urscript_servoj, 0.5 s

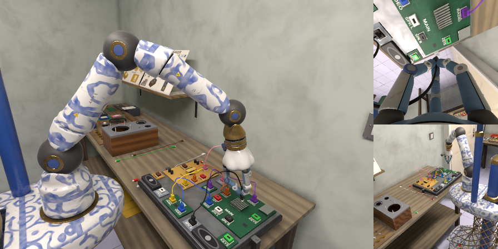R joints 28 28 -7 97 2 43 17, 493 -303 185, 15 -15 -98, 59 -78 21, 2, tips 0 -9 147, 9 5 147, -7 4 146. Torso joints 564. Base. Camera 17 -637 588, 57 75 -33, 80 -60 2
servoj([0.4921, 0.4883, -0.1303, 1.6892, 0.0350, 0.7584, 0.2910])
rq_move(252)
set_thumb([0.000, -0.009, 0.147])
set_index([0.009, 0.005, 0.147])
set_middle([-0.007, 0.004, 0.146])
set_torso([0.564])
set_base([0.000, 0.000, 0.0000])

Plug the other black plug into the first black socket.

servoj([0.5482, 0.6050, -0.0497, 1.6286, 0.0410, 0.8996, 0.0590])
rq_move(255)
set_thumb([0.000, -0.008, 0.146])
set_index([0.007, 0.004, 0.146])
set_middle([-0.005, 0.003, 0.146])
set_base([0.000, 0.000, 0.0001])
